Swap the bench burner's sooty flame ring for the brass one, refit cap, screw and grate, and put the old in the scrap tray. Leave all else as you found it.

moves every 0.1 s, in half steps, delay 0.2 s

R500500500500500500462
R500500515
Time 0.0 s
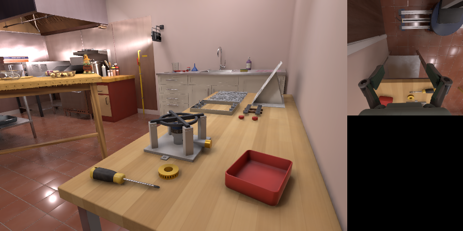C516 R448526263500600500411500546096e424474269

R499500540
R500502575
R498502607
R499502631
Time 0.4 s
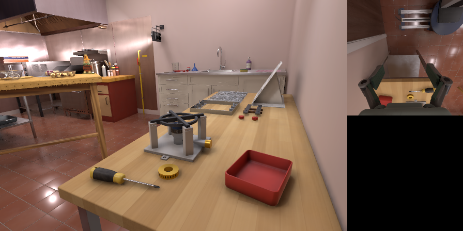C516 R448526267500600500411500545096e424474271

R499502646
R498502654
R499502657
R499502659
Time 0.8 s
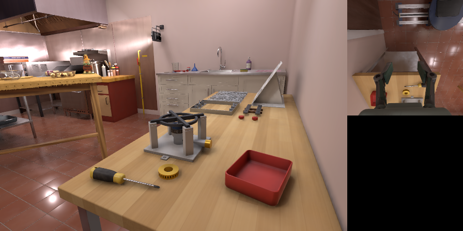C516 R448527288500600499411500546058e424474287

R499502659
R499502659502502501500
R499502659
R499502659
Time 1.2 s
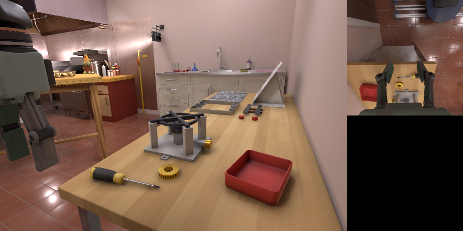C516 R448527314500600499411500546058e424474308

R499502659
R499504659
R499504659
R499504659
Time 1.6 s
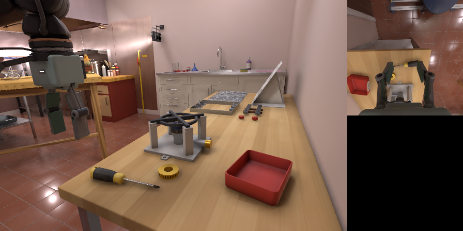C516 R448527340500600499411500546058e425474330

R499502659
R499502659
R499502659
R499502659
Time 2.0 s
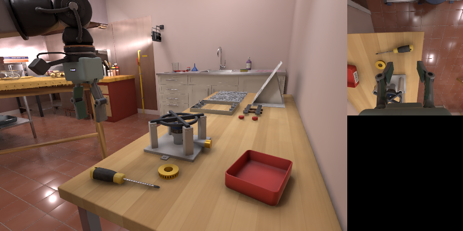C516 R448528366500600499411500546058e426475352

R499502659
R499502659500502500500
R499502659
R499502659
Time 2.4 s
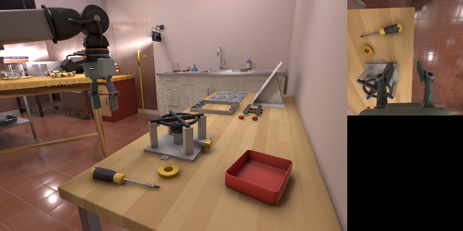C516 R448528392500600499411500546058e427475375

R497502658
R498502654503500499500
R498502650
R498502633
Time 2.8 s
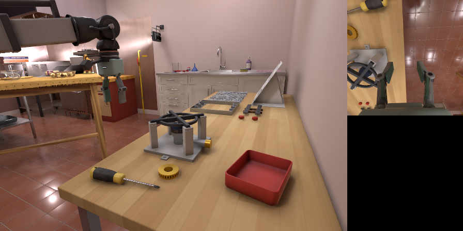C516 R448529418500600499412500547058e429475399

R498502611
R499500577
hold
R500500517
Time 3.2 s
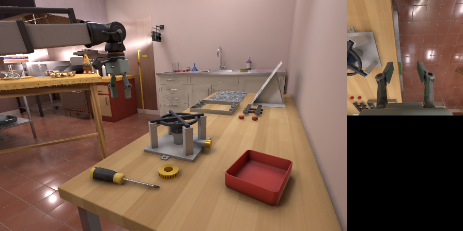C516 R447529439500600500412500547058e430475420

hold
hold
hold
B500499500
B500492500
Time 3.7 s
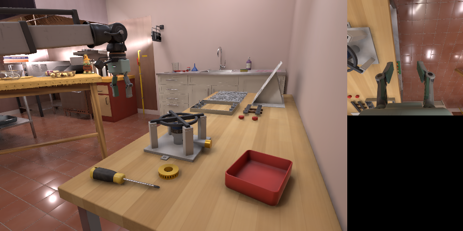C516 R447529443500600500412500547058e430475424

B500480500
B499467500
B498455500
B499446500
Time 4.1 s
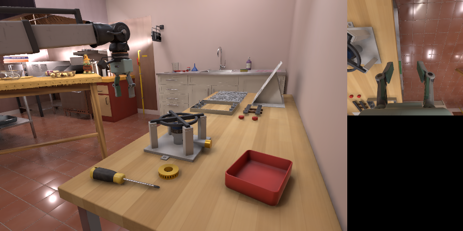C516 R452529440500600500412500547058e433475423

B499440500
B499438500
B499438500
B498441500
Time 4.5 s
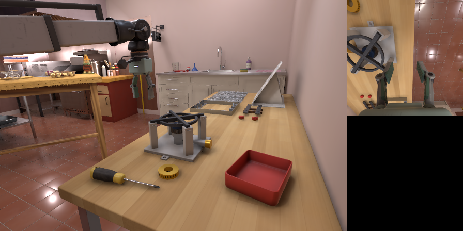C516 R474529428500600500412500547058e453475412

B499448500
B499457500
B499468500
B500480500
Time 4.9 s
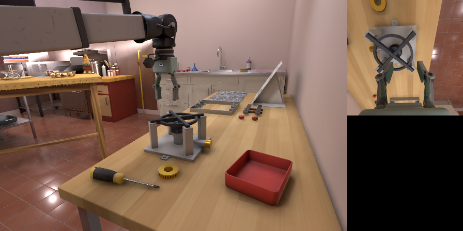C516 R495529417500600500412500547058e476475400

hold
hold
R498502499 B500500500
R502518501
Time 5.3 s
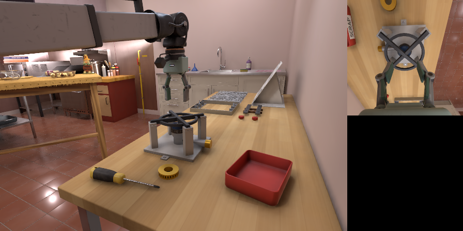C516 R502529413500600500412500547058e485475395

R503540499
R500566500
R501584498
R503580497
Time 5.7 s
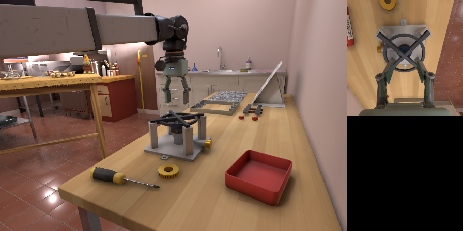C516 R502533413500600500412500547058e485477395

R501564498
R501540498
hold
hold
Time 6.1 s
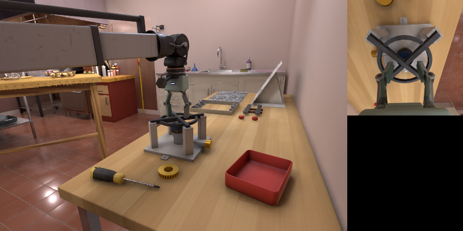C516 R502545413500600500412500547058e485488395

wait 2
R499500502500500500460
R499500502500500500460
R500500500500500500460
hold
R500500500500500500460
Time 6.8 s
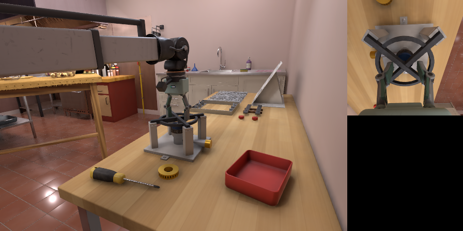C516 R502546413500600500412500547058e485490395

R500500500500500500490
R500492500500500500490
R500480500500500500490
R506466513
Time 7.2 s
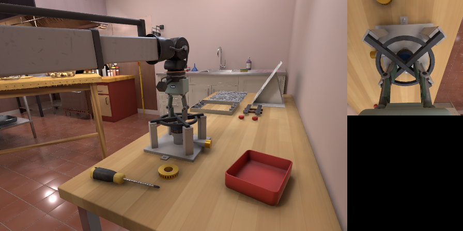C516 R502546413500600500412500547040e485490395

R516454535
R533458567
R549468597
R561472617
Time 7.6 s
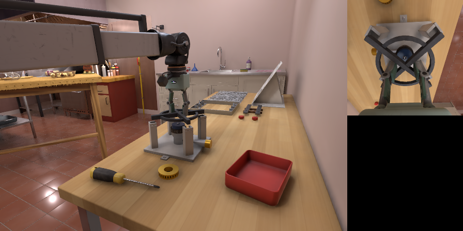C516 R504542416500600500412500547040e486487396

R567478628
R568486631
R565500632
R561526622
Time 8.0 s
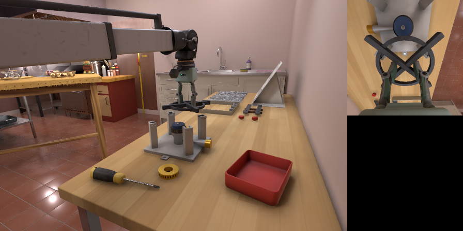C516 R514538435500600500412500547040e495483413

R555558609
R544588583
R530614555
R514620529
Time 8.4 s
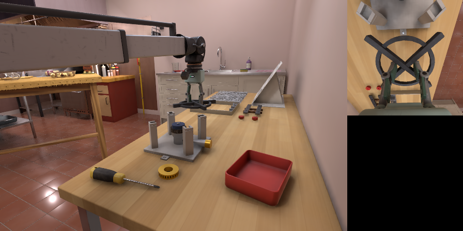C516 R524544454500600500412500547040e506486433

R504612512
R500588504
R498562499
R498536499
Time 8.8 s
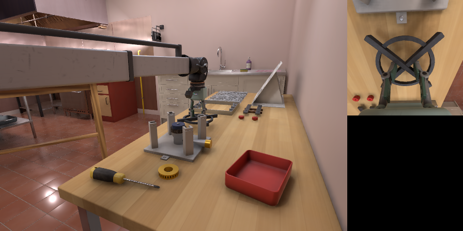C516 R526564460500600500412500547040e510504440

hold
R500502500
hold
hold
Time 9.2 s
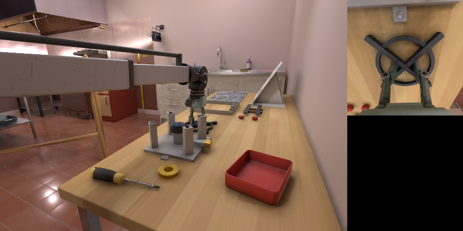C516 R526571460501600500412500547040e510512440

R500500500499500502517
hold
hold
hold
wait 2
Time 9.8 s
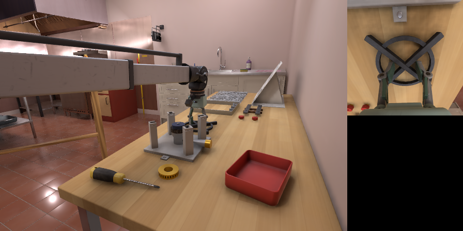C516 R526571460500600500412500547058e510512441

R501490498
R500472500
R500440500
R498406499
R494378493499498497500
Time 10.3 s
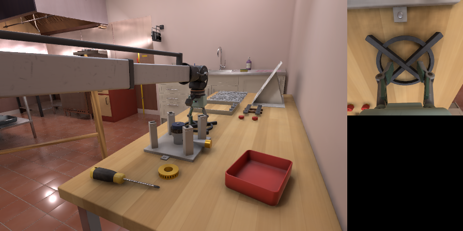C516 R526570460500600500412500547058e510511441

R483362484497492492500
R463366464493480484500
R438384440489468474500
R417416417482456465500
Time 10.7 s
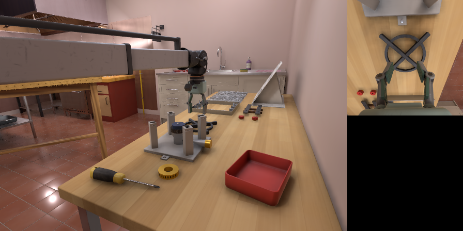C516 R526552459501600499411501546058e509495440

R401450402476448458500
R394476395470444456500
R390492389464442455500
R388498388459442458500
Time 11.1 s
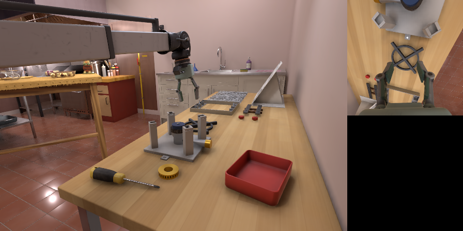C516 R514536447519598493405520525058e488482431

R388500388454444458500
R388500388452448459500
R388500388449450460500
R387502390446454463500
